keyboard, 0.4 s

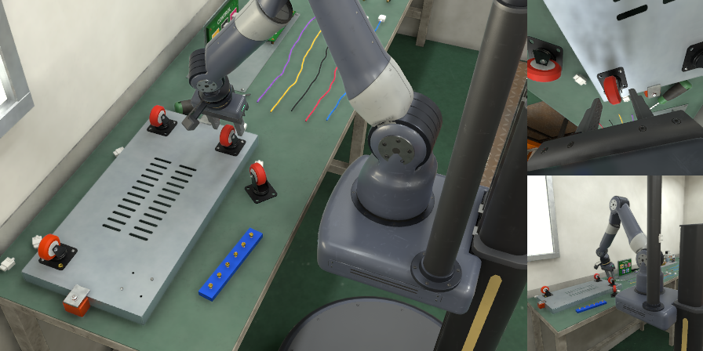R -80 983 1151, 14 93 33, -92 0 39, 50. Base. Camera 1049, 0 70 71, 100 0 0

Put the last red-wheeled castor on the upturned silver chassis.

> d20 r53 s29 k1 q14 j1
